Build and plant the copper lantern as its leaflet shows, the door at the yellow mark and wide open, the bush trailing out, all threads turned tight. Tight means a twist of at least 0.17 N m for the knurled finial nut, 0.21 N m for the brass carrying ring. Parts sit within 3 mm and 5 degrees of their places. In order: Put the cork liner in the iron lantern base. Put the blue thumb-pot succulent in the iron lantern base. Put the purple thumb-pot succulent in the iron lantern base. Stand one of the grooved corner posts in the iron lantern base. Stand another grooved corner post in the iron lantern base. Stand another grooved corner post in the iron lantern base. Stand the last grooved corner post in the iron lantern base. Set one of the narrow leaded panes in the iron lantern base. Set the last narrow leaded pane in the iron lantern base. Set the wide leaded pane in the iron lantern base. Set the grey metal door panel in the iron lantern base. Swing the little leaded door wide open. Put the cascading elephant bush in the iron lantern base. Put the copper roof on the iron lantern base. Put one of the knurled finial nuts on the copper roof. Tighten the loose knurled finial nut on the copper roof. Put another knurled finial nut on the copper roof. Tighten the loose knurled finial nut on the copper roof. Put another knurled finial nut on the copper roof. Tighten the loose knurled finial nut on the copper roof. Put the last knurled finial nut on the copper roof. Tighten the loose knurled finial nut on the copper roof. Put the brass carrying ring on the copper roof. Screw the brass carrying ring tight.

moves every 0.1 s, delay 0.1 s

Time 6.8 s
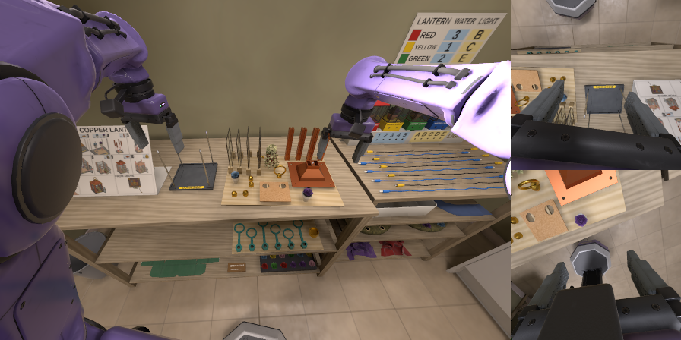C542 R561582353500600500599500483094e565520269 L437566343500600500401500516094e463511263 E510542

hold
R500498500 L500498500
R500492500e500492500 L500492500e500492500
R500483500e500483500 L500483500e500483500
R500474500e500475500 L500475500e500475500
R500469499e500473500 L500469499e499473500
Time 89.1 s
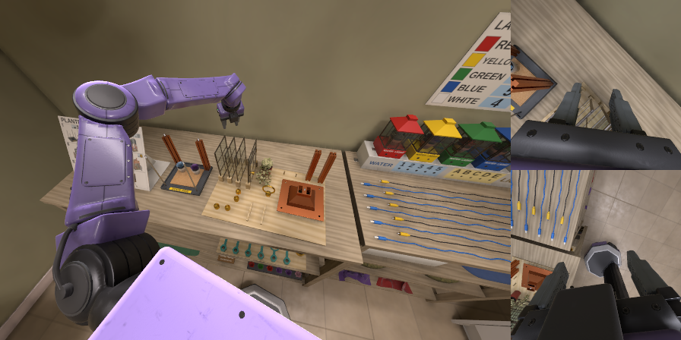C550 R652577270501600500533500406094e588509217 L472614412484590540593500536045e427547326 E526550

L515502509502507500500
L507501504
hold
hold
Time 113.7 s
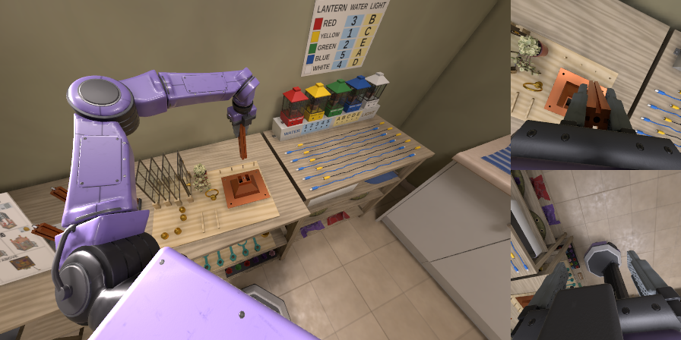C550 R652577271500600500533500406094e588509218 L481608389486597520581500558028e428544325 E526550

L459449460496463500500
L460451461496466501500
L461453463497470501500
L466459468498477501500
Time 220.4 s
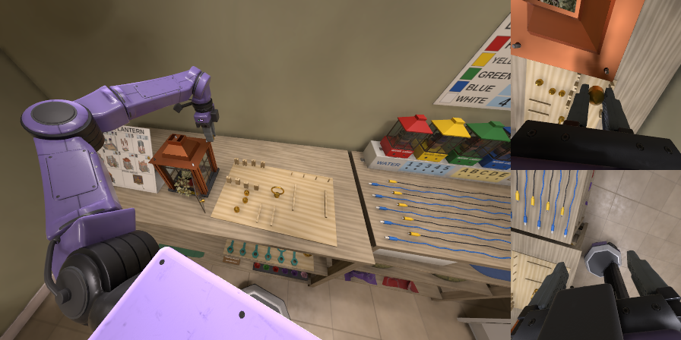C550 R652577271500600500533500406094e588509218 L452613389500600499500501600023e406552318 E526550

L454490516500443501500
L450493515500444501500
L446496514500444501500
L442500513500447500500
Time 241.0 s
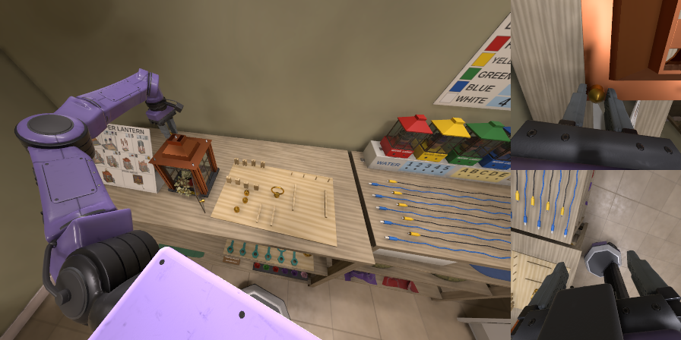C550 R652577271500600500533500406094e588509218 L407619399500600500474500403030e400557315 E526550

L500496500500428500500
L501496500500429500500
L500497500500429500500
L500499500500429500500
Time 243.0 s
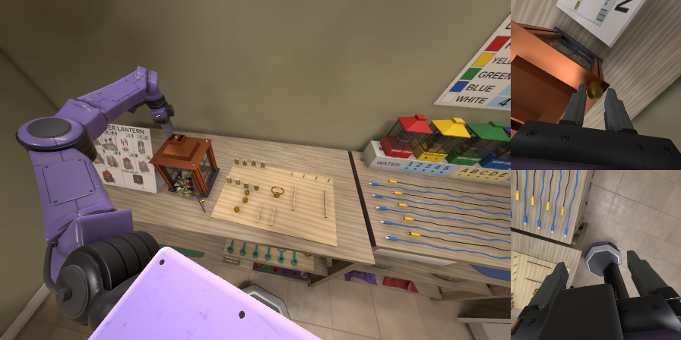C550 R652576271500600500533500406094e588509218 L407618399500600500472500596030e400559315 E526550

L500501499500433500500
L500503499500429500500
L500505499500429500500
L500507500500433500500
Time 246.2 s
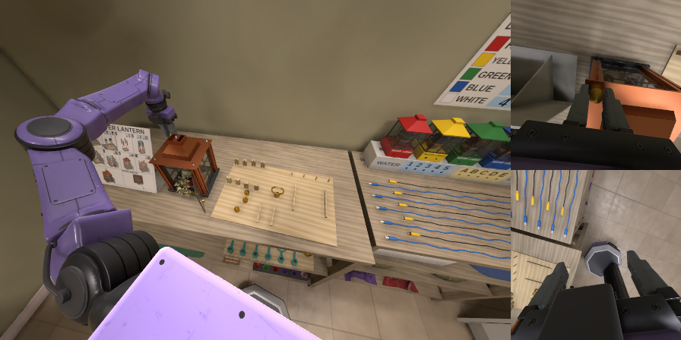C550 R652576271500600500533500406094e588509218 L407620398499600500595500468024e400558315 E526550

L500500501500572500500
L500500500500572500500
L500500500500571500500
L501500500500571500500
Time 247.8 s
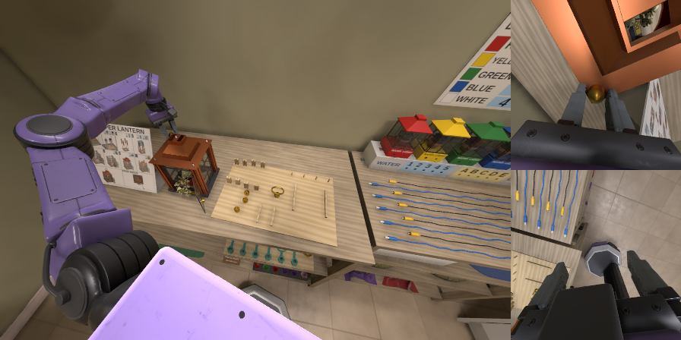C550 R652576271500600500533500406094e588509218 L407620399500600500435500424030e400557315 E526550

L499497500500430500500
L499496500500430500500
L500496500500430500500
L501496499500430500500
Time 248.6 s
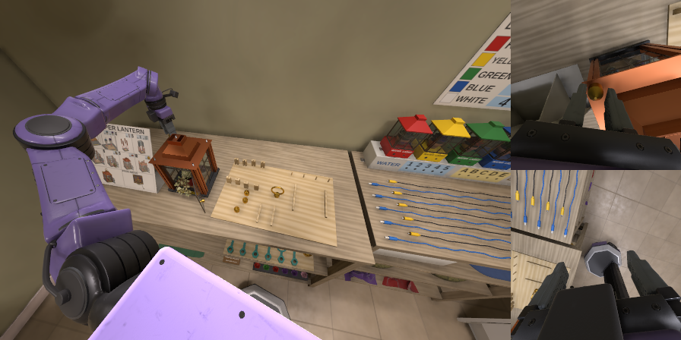C550 R652577271500600500533500406094e588509218 L407618399500600500585500447030e400557315 E526550

L500500500500430500500
L500500500500430500500
L500502500500430500500
L500504500500430500500
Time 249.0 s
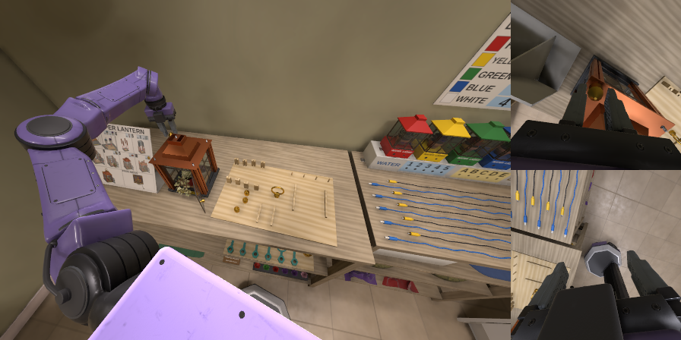C550 R652576271500600500533500406094e588509218 L407618399500600500595500530030e400558315 E526550

L501506500500431500500
L500507499500435500500
L500505499500454500500
hold
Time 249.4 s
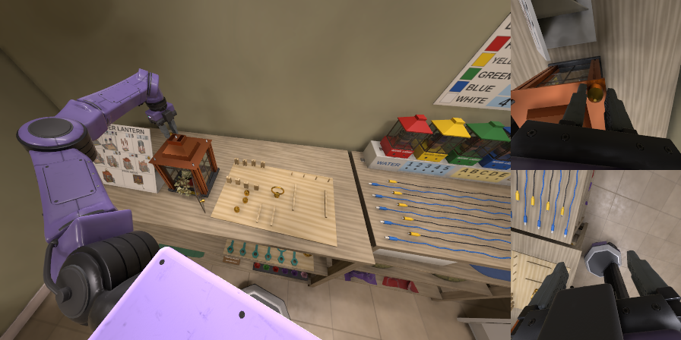C550 R652576271500600500533500406094e588509218 L407620399500600500541500591030e399559315 E526550

L501500500
hold
hold
L500500500500522500470
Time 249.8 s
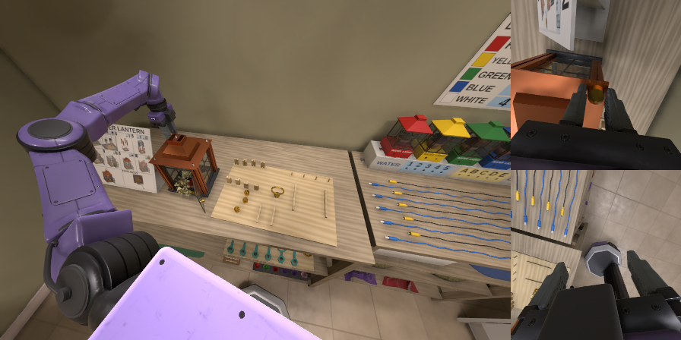C550 R652576271500600500533500406094e588509218 L407621399500600500521500598030e399560315 E526550

L500500500500544500500
L500500500500561500500
L500500500500565500500
L500500500500565500500
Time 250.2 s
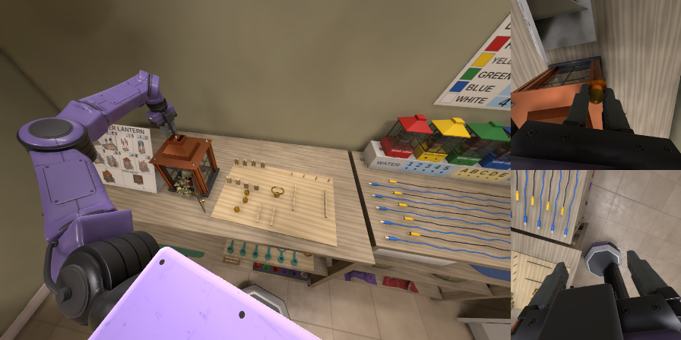C550 R652576271500600500533500406094e588509218 L407621399500600500559500580024e400559316 E526550

L500500500501565500500
L500500500501565500500
L500500501501565500500
L500500501500565500500
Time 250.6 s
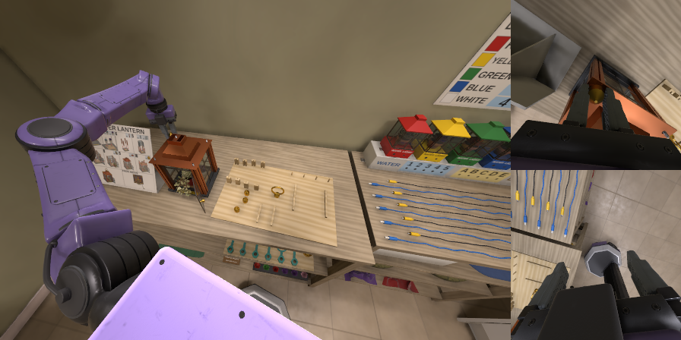C550 R652576271500600500533500406094e588509218 L407621398500600500599500513024e399559315 E526550

L500499501500565500500
L500499501500565500500
L500499501500563500500
L501499501500556500500
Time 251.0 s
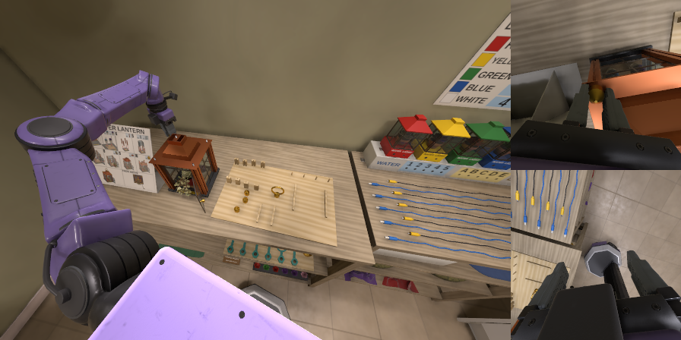C550 R652576271500600500533500406094e588509218 L407621398500600500578500438024e400558315 E526550

L501499501500547500500
L501499500500536500500
L501499500500528500500
L501499500501517500500
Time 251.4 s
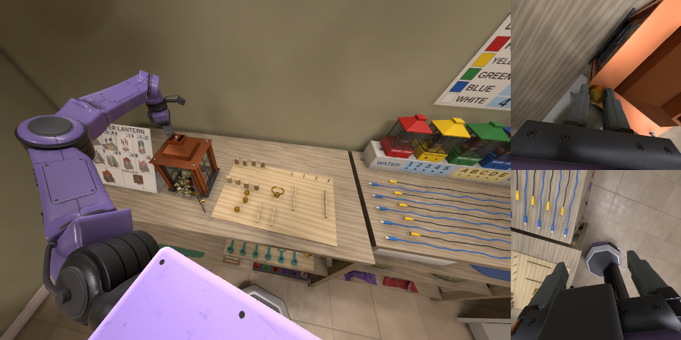C550 R652576271501600500533500406094e588509218 L407621399500600500528500404024e400558315 E526550

hold
hold
hold
L500499500500518500500
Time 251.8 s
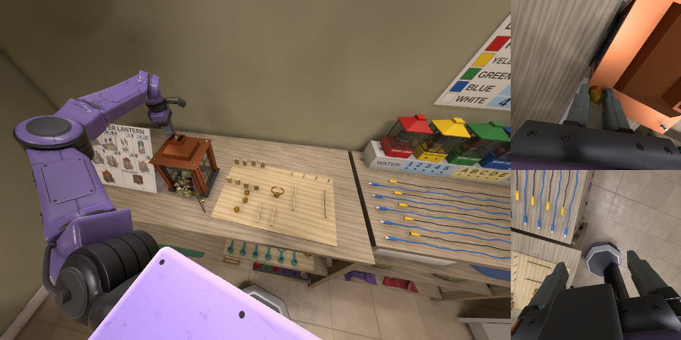C550 R652576271500600500533500406094e588509218 L407621399500600500514500401024e400558315 E526550

L500499500500535500500
L500499500500548500500
L500500501500550500500
L500500501500547500500
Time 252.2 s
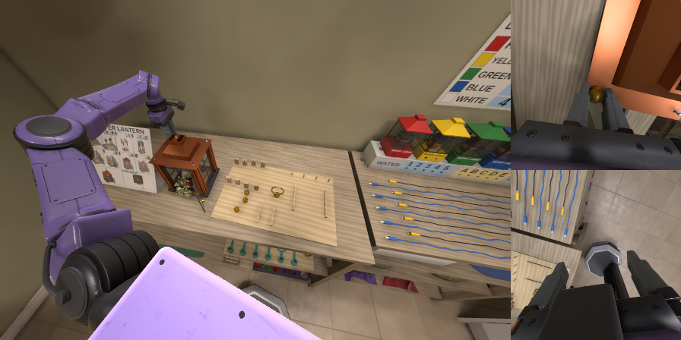C550 R652576271500600500533500406094e588509218 L407621399500600500481500402023e400558315 E526550

L500500501500543500500
L500500500500537500500
L500500500500529500500
L500500500500518500500
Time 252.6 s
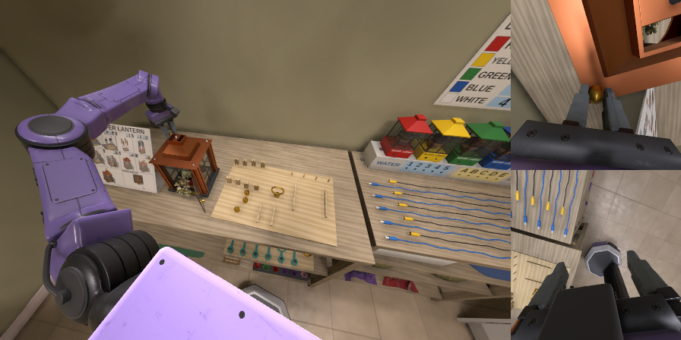C550 R652576271500600500533500406094e588509218 L407621399500600500434500425025e400558316 E526550

hold
hold
hold
L500500500500500500521
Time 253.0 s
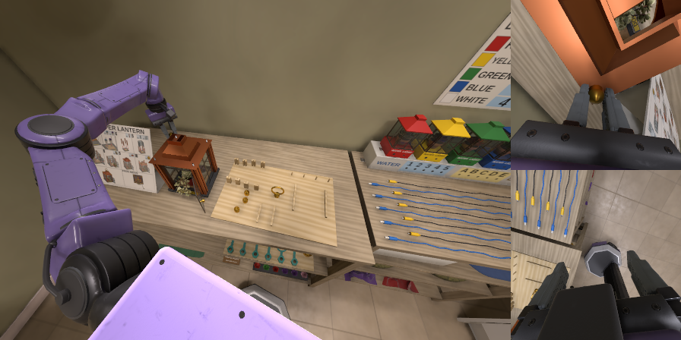C550 R652576271500600500533500406094e588509218 L407621399500600500423500436024e400558316 E526550

hold
hold
hold
L500498500
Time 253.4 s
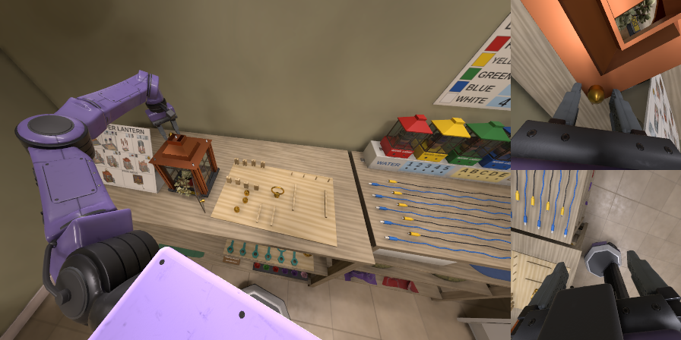C550 R652577271500600500533500406094e588509218 L407621399500600500423500436045e400557315 E526550

L500492500
L500485500
L501480500
L502478499
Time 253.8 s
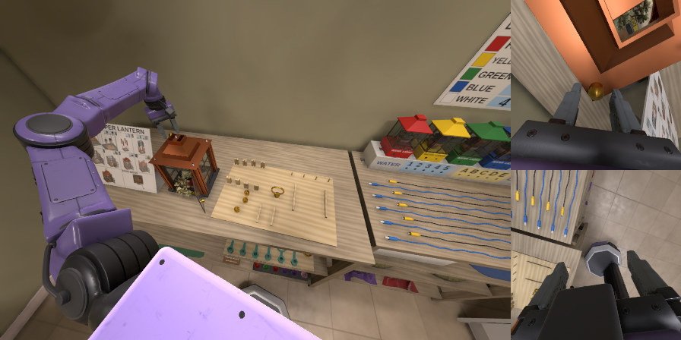C550 R652576271500600500533500406094e588509218 L407618399500600500423500436045e400557315 E526550

L510479499500501500500
L520478499500503500500
L537476498500506500500
L553472496500509500500
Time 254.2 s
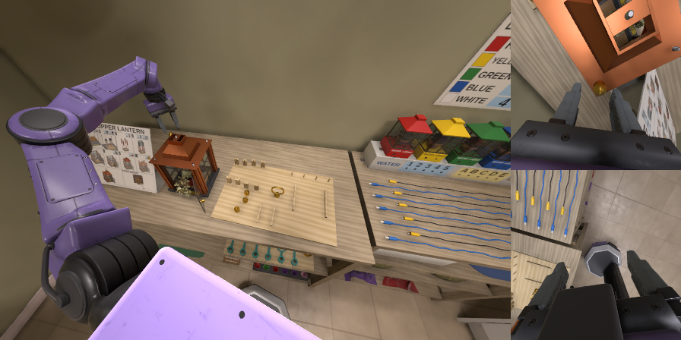C550 R652576271501600500533500406094e588509218 L411610399500600500422500437045e402554315 E526550

L565476490500512500500
L571484485500515500500
L571499479500517500500
L569512474500519500500
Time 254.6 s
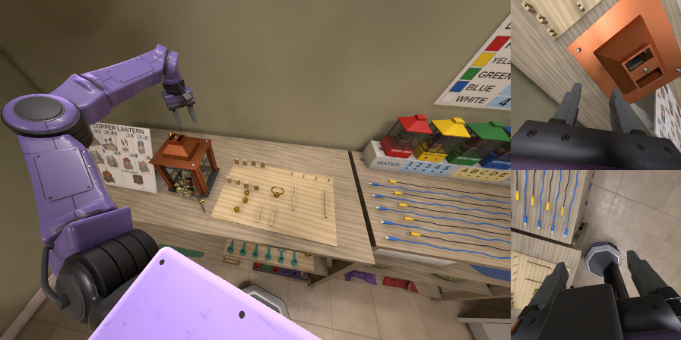C550 R652577271500600500533500406094e588509218 L434602395500600500413500450045e405548316 E526550

L564526469500520500500
L559535467500521499500
L553543465500522499500
L549548463500522499500
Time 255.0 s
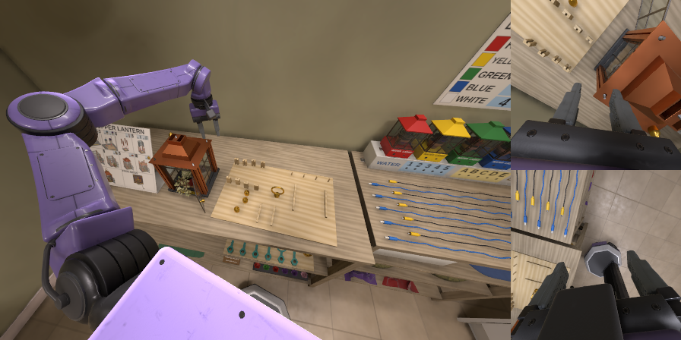C550 R652576271500600500533500406094e588509218 L457611385499600501404500473045e407548317 E526550

L545552462500521499500
L542554462500520499500
L540556463499520499500
L539557464500519499500
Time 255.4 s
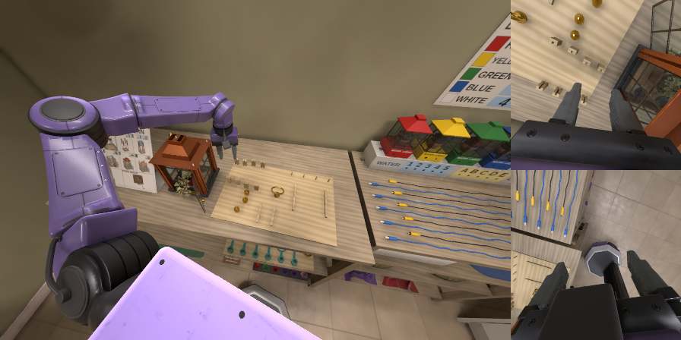C550 R652576271500600500533500406094e588509218 L473629371499600501400499499045e409551320 E526550

L537558465500516499500
L533557468500513499500
L526553475500510499500
L519546482500507499500
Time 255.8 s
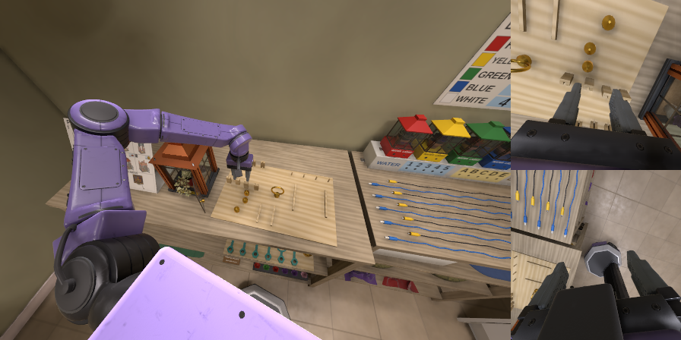C550 R652577271500600500533500406094e588509218 L485649360500600501402500518045e417556326 E526550

L511535490500504500500
L504523495500502500500
L501512499
hold
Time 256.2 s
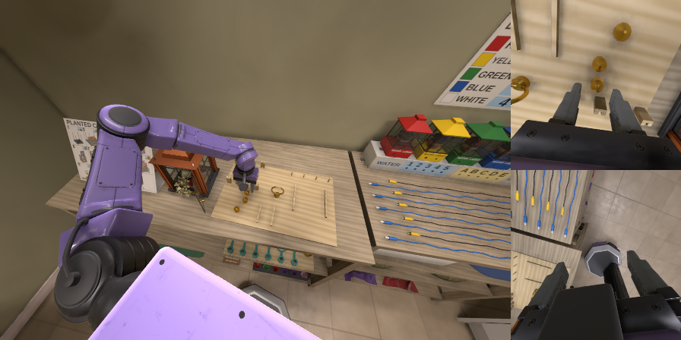C550 R652577271500600500533500406094e588509218 L489661356499600501403499523045e424561329 E526550

hold
hold
L499506501
L498512501499500499500
L498519501
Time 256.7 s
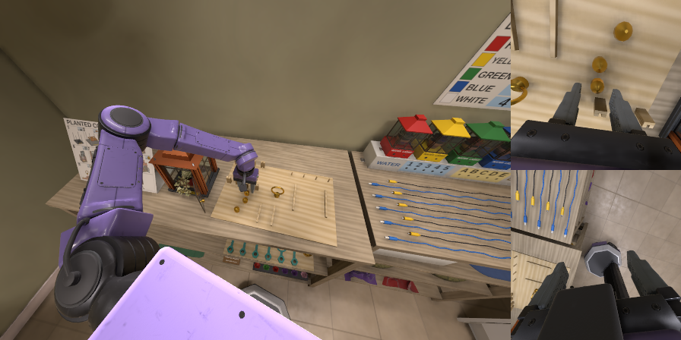C550 R652577271500600500533500406094e588509218 L489662356500600501403500523045e424561330 E526550

L499521501
L499519501
L500513500
L500507500
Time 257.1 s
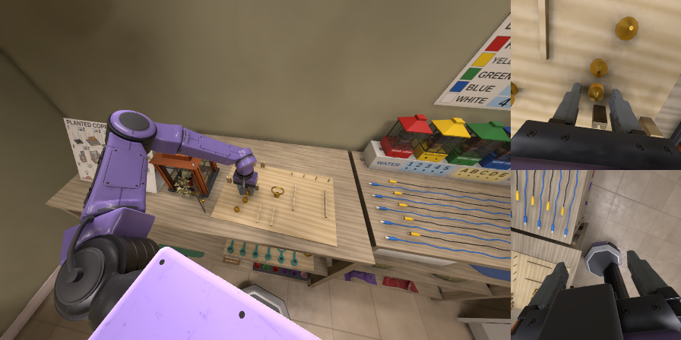C550 R652576271500600500533500406094e588509218 L489669356501600500403501523045e426565331 E526550

hold
hold
hold
L500500500500500500460
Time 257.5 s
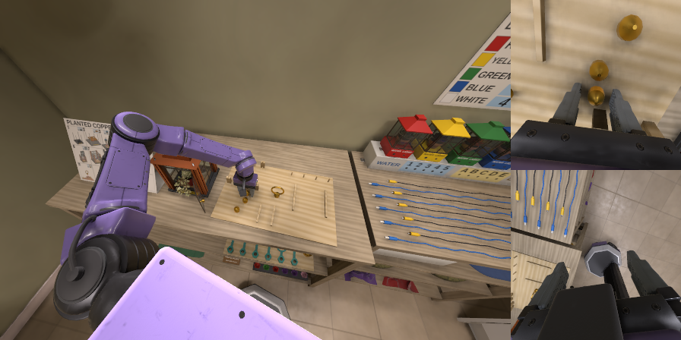C550 R652576271500600500533500406094e588509218 L489671356501600500403501523045e426566331 E526550

L500499500500500500460
L500499500500500500464
hold
L499499500
L499492500
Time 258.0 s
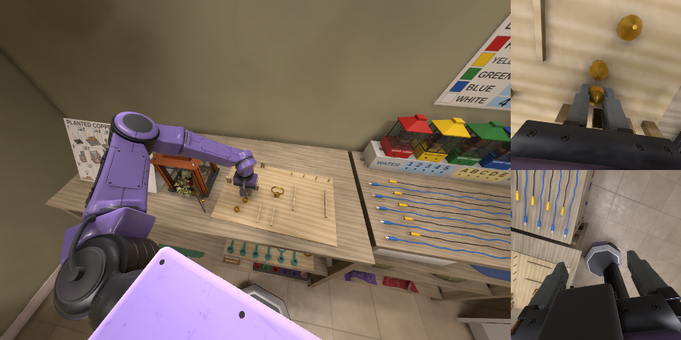C550 R652577271500600500533500406094e588509218 L489671356501600500403501523023e426566331 E526550

L500483500500496500500
L500466500500484500500
L500451500500470500500
L500443500500457500500
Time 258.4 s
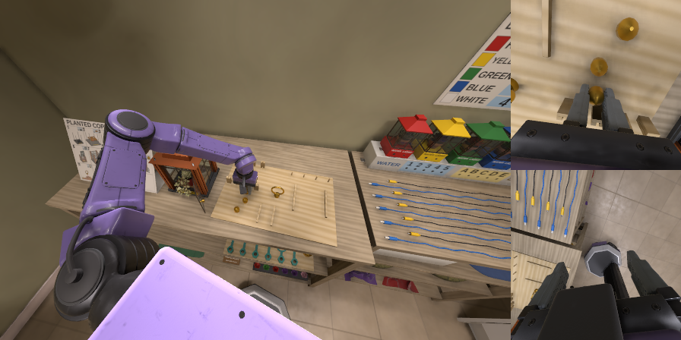C550 R652577271500600500533500406094e588509218 L489666356501600500401501517023e424563330 E526550

L500442500499448500500
L499447501499444500500
L499451502499443500500
L498456503500443501500
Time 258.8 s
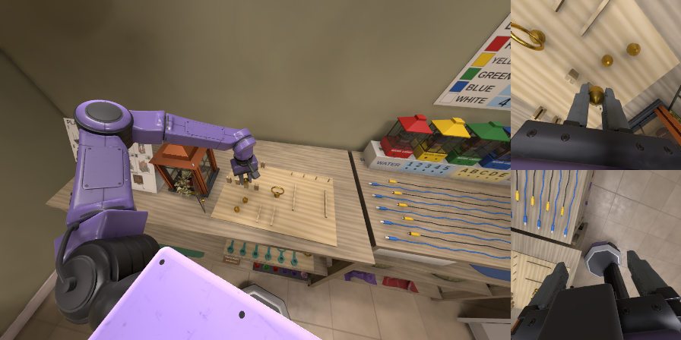C550 R652576271500600500533500406094e588509218 L489645357501600500409501459023e418556326 E526550

L498458503500442501500
L498460504500442500500
L497462504500443500500
L496464505500443500500
